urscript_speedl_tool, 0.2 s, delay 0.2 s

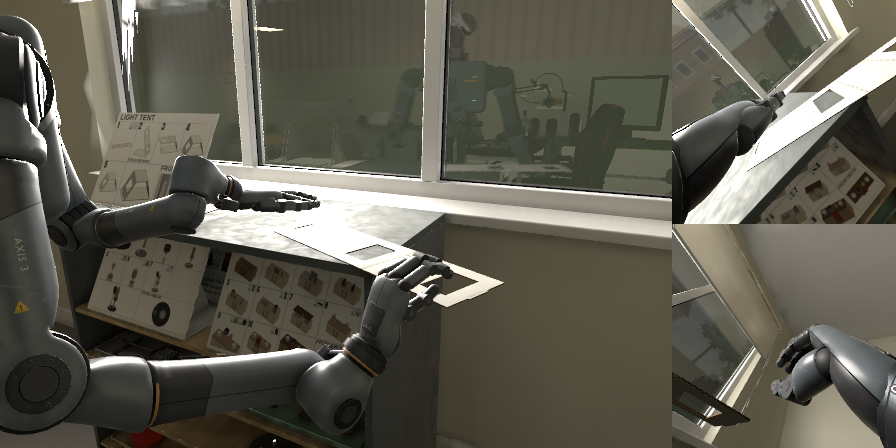R 134 283 671, 85 -8 53, -7 -100 -5, 20, tips 17 28 123, 25 64 124, 6 65 124, -14 65 121. L -115 295 950, 29 92 26, -69 39 -61, 27, tips 58 -103 75, 33 -140 101, 6 -152 102, -22 -145 97. Base. Camera 1192, -1 28 96, 100 2 0

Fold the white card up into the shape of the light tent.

speedl(in_tool([-0.001, -0.087, -0.006, 0.00, 0.00, 0.00]), a=5) # right
rq_move(201) # right
set_thumb([0.000, 0.000, 0.000]) # right
set_index([0.000, 0.000, 0.000]) # right
set_middle([0.000, 0.000, 0.000]) # right
set_ring([0.000, 0.000, 0.000]) # right
speedl(in_tool([-0.002, 0.036, 0.077, 0.00, 0.00, 0.00]), a=5) # left
rq_move(184) # left
set_thumb([0.000, 0.000, 0.000]) # left
set_index([0.000, 0.000, 0.000]) # left
set_middle([0.000, 0.000, 0.000]) # left
set_ring([0.000, 0.000, 0.000]) # left
set_base([0.000, 0.000, 0.00])
